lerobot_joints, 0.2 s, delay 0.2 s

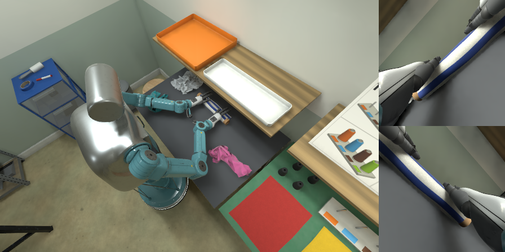R joints 42 20 -66 80 -26 -53 82, 603 -96 -12, 47 0 -88, 88 0 47, 29, tips 56 104 74, 27 143 97, 4 153 102. L joints 37 17 -58 80 -29 -51 76, 603 93 -11, 47 0 -88, -88 0 -47, 29, tips 56 -104 74, 27 -144 97, 4 -153 102. Torso joints 295. Base. Camera 151 -579 1073, 21 47 -86, 79 -59 -13
{"right_j1.pos": 41.6, "right_j2.pos": 19.7, "right_j3.pos": -65.7, "right_j4.pos": 80.3, "right_j5.pos": -26.5, "right_j6.pos": -52.7, "right_j7.pos": 82.3, "right_grip.pos": 30, "right_thumb_x.pos": 55.8, "right_thumb_y.pos": 104.2, "right_thumb_z.pos": 73.8, "right_index_x.pos": 27.1, "right_index_y.pos": 143.2, "right_index_z.pos": 96.7, "right_middle_x.pos": 4.3, "right_middle_y.pos": 153.3, "right_middle_z.pos": 102.2, "left_j1.pos": 37.4, "left_j2.pos": 16.9, "left_j3.pos": -58.4, "left_j4.pos": 80.1, "left_j5.pos": -28.6, "left_j6.pos": -50.8, "left_j7.pos": 76.4, "left_grip.pos": 31, "left_thumb_x.pos": 55.6, "left_thumb_y.pos": -104.1, "left_thumb_z.pos": 74.2, "left_index_x.pos": 26.8, "left_index_y.pos": -143.5, "left_index_z.pos": 96.8, "left_middle_x.pos": 4.3, "left_middle_y.pos": -153.4, "left_middle_z.pos": 101.9, "t1.pos": 294.7, "forward.pos": 0.0, "left.pos": 0.0, "turn_left.pos": 0.0}

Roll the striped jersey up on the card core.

{"right_j1.pos": 43.8, "right_j2.pos": 17.4, "right_j3.pos": -65.0, "right_j4.pos": 74.4, "right_j5.pos": -25.6, "right_j6.pos": -49.5, "right_j7.pos": 82.0, "right_grip.pos": 31, "right_thumb_x.pos": 55.8, "right_thumb_y.pos": 103.2, "right_thumb_z.pos": 74.8, "right_index_x.pos": 27.2, "right_index_y.pos": 143.2, "right_index_z.pos": 96.6, "right_middle_x.pos": 4.3, "right_middle_y.pos": 153.3, "right_middle_z.pos": 102.2, "left_j1.pos": 39.8, "left_j2.pos": 14.7, "left_j3.pos": -57.7, "left_j4.pos": 73.9, "left_j5.pos": -28.2, "left_j6.pos": -47.3, "left_j7.pos": 76.6, "left_grip.pos": 31, "left_thumb_x.pos": 55.5, "left_thumb_y.pos": -104.2, "left_thumb_z.pos": 74.1, "left_index_x.pos": 27.0, "left_index_y.pos": -143.0, "left_index_z.pos": 97.2, "left_middle_x.pos": 4.3, "left_middle_y.pos": -153.4, "left_middle_z.pos": 101.9, "t1.pos": 294.6, "forward.pos": -0.1, "left.pos": 0.0, "turn_left.pos": 0.0}
